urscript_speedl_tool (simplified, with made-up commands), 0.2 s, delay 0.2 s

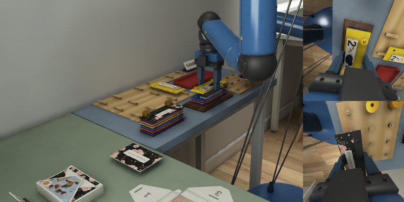R 396 452 1353, 0 100 0, -72 0 69, 57. L 186 435 1197, 0 100 0, -72 0 69, 57. Base. Camera 504, -2 38 93, 100 6 0

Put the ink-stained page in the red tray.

right: speedl(in_tool([0.000, 0.000, 0.000, 0.00, 0.00, 0.00]), a=5)
right: rq_move(111)
left: speedl(in_tool([0.000, 0.000, -0.017, 0.00, 0.00, 0.00]), a=5)
left: rq_move(111)
set_base([0.000, 0.000, 0.00])
